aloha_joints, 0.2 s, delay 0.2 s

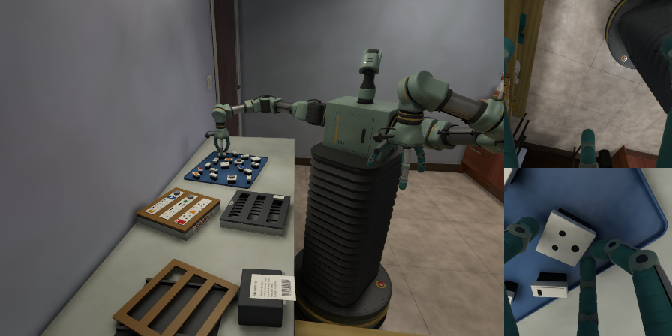R joints 101 102 -107 74 -121 100 -107, 230 -737 38, 0 0 -100, -66 -75 0, 40, tips 0 -60 147, 10 6 147, -10 6 147. L joints 117 58 -82 120 -114 139 -75, 356 278 295, 0 0 -100, 0 -100 0, 142, tips 0 82 147, 71 -41 147, -71 -41 147. Torso joints 320. Base. Camera 1165 514 658, -62 -66 -43, -72 69 -1
[2.046, 1.009, -1.425, 2.096, -1.990, 2.435, -1.313, 1.00, 0.000, 0.082, 0.147, 0.071, -0.041, 0.147, -0.071, -0.041, 0.147, 1.754, 1.774, -1.860, 1.287, -2.119, 1.748, -1.866, 0.28, 0.000, -0.060, 0.147, 0.010, 0.006, 0.147, -0.010, 0.006, 0.147, 0.320, 0.000, 0.000, 0.000]

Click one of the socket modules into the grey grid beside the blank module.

[2.046, 1.009, -1.425, 2.096, -1.990, 2.435, -1.313, 1.00, 0.000, 0.082, 0.147, 0.071, -0.041, 0.147, -0.071, -0.041, 0.147, 1.789, 1.779, -1.892, 1.290, -2.125, 1.742, -1.864, 0.25, 0.000, -0.053, 0.147, 0.006, 0.003, 0.145, -0.006, 0.004, 0.145, 0.321, 0.000, 0.000, 0.000]
